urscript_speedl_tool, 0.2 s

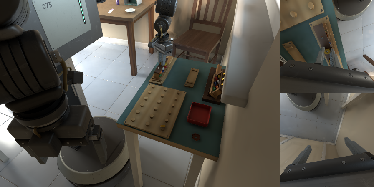R -149 316 178, 0 100 0, 100 0 -1, 110. L 90 516 833, 0 100 0, -55 0 84, 19. Camera 588, -3 66 75, 100 5 0

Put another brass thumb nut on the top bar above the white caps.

speedl(in_tool([0.000, 0.000, 0.000, 0.00, 0.00, 0.00]), a=5) # right
rq_move(0) # right
speedl(in_tool([0.001, 0.002, 0.000, 0.01, 0.00, 1.97]), a=5) # left
rq_move(188) # left
